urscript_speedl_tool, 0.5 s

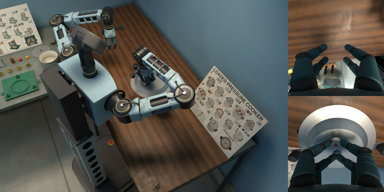R 17 1062 955, 14 98 12, -59 -1 81, 19, tips 19 -18 130, 19 17 130, -19 6 126, -19 -5 126. L -211 1060 1256, 0 100 0, 28 0 -96, 39, tips 18 28 131, 19 -28 131, -19 -27 131, -19 27 131. Base. Camera 1282, 0 78 62, 100 0 0

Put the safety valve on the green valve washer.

speedl(in_tool([0.005, -0.020, -0.001, 0.22, -0.02, 1.16]), a=5) # right
rq_move(246) # right
set_thumb([0.000, 0.002, -0.003]) # right
set_index([0.000, -0.004, -0.004]) # right
set_middle([0.000, -0.002, -0.003]) # right
set_ring([0.000, 0.002, -0.003]) # right
speedl(in_tool([0.000, 0.000, 0.000, 0.00, 0.00, 0.00]), a=5) # left
rq_move(165) # left
set_thumb([0.000, 0.000, 0.000]) # left
set_index([0.000, 0.000, 0.000]) # left
set_middle([0.000, 0.000, 0.000]) # left
set_ring([0.000, 0.000, 0.000]) # left
set_base([0.000, 0.000, 0.000])
